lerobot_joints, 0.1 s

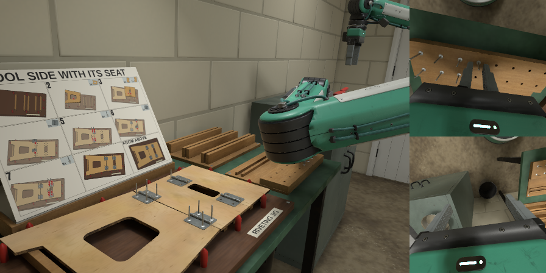R joints 142 64 -119 115 -63 98 -132, 458 -345 319, 0 0 -100, 0 100 0, 110. L joints 69 31 -78 117 74 -98 82, 472 78 35, 0 0 -100, 0 100 0, 20. Torso joints 578. Base. Camera 218 972 338, 56 -78 -27, -81 -59 4
{"right_j1.pos": 142.0, "right_j2.pos": 63.9, "right_j3.pos": -118.6, "right_j4.pos": 115.1, "right_j5.pos": -62.8, "right_j6.pos": 98.5, "right_j7.pos": -132.3, "right_grip.pos": 100, "left_j1.pos": 68.9, "left_j2.pos": 31.2, "left_j3.pos": -78.4, "left_j4.pos": 116.6, "left_j5.pos": 73.7, "left_j6.pos": -98.0, "left_j7.pos": 82.0, "left_grip.pos": 18, "t1.pos": 578.2, "forward.pos": 0.0, "left.pos": 0.0, "turn_left.pos": 0.0}

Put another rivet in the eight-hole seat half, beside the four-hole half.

{"right_j1.pos": 142.0, "right_j2.pos": 63.9, "right_j3.pos": -118.6, "right_j4.pos": 115.1, "right_j5.pos": -62.8, "right_j6.pos": 98.5, "right_j7.pos": -132.3, "right_grip.pos": 100, "left_j1.pos": 68.9, "left_j2.pos": 31.2, "left_j3.pos": -78.5, "left_j4.pos": 116.5, "left_j5.pos": 73.6, "left_j6.pos": -98.0, "left_j7.pos": 82.0, "left_grip.pos": 0, "t1.pos": 578.2, "forward.pos": 0.0, "left.pos": 0.0, "turn_left.pos": 0.0}
